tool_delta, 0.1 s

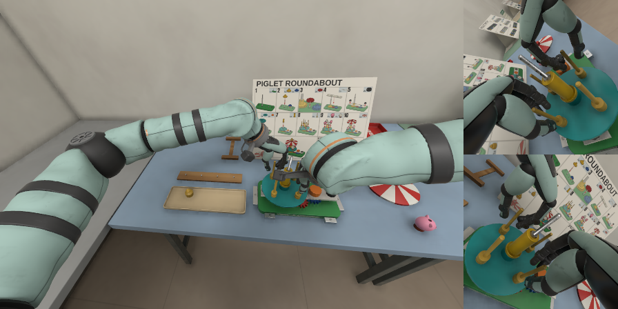R 164 354 267, -1 100 0, 32 0 95, 16, tips 12 23 105, 20 51 106, 6 53 106. L 104 359 338, 1 100 1, -98 1 -20, 16, tips 12 -26 105, 21 -54 106, 4 -55 105. Base. Head 11 26. Camera 470, -3 67 74, 100 5 0

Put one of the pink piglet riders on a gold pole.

R492501465500500498528t501484500i500518499m500516500 L496504464500500499510t500506500i500494500m501496500 B500500500
